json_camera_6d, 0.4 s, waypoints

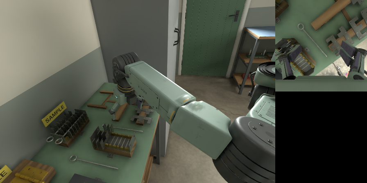R -49 85 638, -6 68 73, 81 -39 43, 112. Base. Camera 1356, -9 -84 -54
{"arm": {"position": [-0.049, 0.085, 0.638], "rotation": [-0.577, -0.618, 0.534, 0.815, -0.389, 0.430], "gripper": 0.112}, "base": [0.000, 0.000, 0.000]}

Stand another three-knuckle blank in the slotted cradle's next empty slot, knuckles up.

{"arm": {"position": [-0.005, 0.055, 0.697], "rotation": [-0.209, -0.416, 0.885, 0.966, -0.230, 0.120], "gripper": 0.113}, "base": [0.000, -0.001, 0.000]}
